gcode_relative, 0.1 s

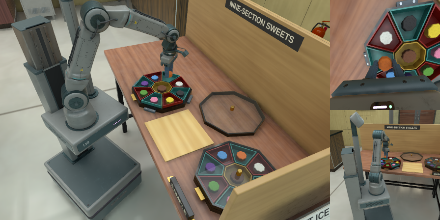R 263 442 74, 0 1 -100, 28 -96 -1, 39. Base. Camera 914 -368 790, -46 56 -69, 75 66 3

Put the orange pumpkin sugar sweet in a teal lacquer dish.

G91 G1 X-2.8 Y2.9 Z-1.6 A-0.1 B0.2 C0.7 S38.2
